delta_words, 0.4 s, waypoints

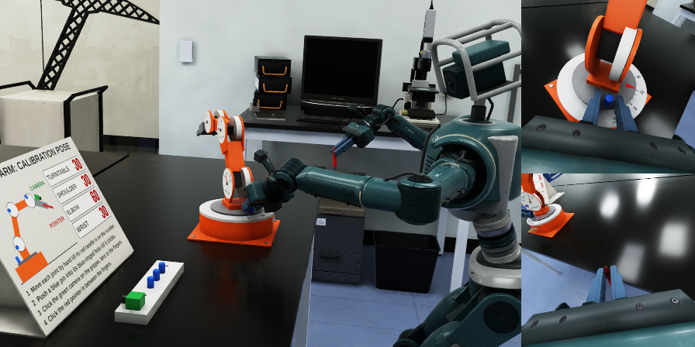R 266 417 2048, -75 58 -31, -38 -1 92, 11. L -2 462 1538, -42 58 70, 86 1 50, 25. Base. Camera 546, 1 24 97, 100 -4 0

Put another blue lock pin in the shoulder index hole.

R right 0 close 10 L right 9 up 19 near 29 tipaway 1 tipright 1 B500500500
